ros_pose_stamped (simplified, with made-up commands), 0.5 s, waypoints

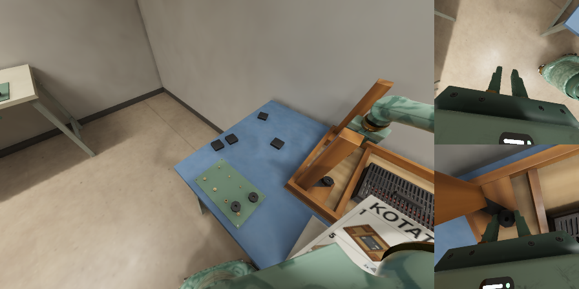R 444 -697 69, 11 -23 -97, -92 -40 -1, 32. L 555 382 358, 21 5 -98, -67 -72 -18, 21. Base. Head -15 50. Camera 195 -20 546, 62 -17 -77, -26 -97 0
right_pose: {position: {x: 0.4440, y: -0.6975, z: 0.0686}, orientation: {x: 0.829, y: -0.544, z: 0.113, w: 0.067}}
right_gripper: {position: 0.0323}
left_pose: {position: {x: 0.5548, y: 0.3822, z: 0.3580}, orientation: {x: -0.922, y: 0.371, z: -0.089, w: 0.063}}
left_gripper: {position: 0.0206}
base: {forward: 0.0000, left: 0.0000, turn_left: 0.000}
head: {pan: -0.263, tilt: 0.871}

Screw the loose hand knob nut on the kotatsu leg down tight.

right_pose: {position: {x: 0.4442, y: -0.6972, z: 0.0681}, orientation: {x: 0.773, y: -0.622, z: 0.104, w: 0.074}}
right_gripper: {position: 0.0000}
left_pose: {position: {x: 0.5549, y: 0.3824, z: 0.3578}, orientation: {x: -0.922, y: 0.371, z: -0.089, w: 0.062}}
